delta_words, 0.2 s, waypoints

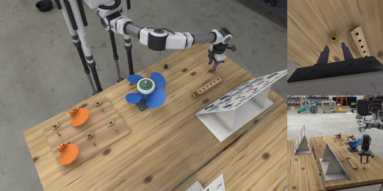R 409 890 842, 0 100 0, 26 0 -97, 40. Base. Camera 952, -1 82 57, 100 1 0

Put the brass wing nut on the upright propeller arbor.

R right 12 down 18 away 5 cw 3 B500500500
